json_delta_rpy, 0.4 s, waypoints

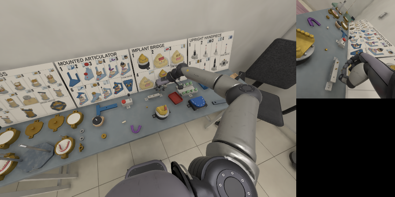R 543 -197 85, 3 8 -100, 28 96 8, 0, tips 14 31 90, 16 45 92, 6 37 61, -8 34 54. Base. Head -14 54. Camera 123 -19 617, 57 -14 -81, -24 -97 0

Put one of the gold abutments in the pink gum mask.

{"arm": {"position": {"x": -103.3, "y": -2.4, "z": 16.6}, "rotation": {"roll": 0.0, "pitch": -0.1, "yaw": 0.1}, "thumb": {"thumb_x": 0.8, "thumb_y": 0.7, "thumb_z": -0.8}, "index": {"index_x": 0.1, "index_y": -1.0, "index_z": -0.5}, "middle": {"middle_x": -0.1, "middle_y": 0.0, "middle_z": 0.8}, "ring": {"ring_x": 0.4, "ring_y": 0.0, "ring_z": 0.4}}, "base": {"forward": -0.1, "left": -0.2, "turn_left": 0.0}}
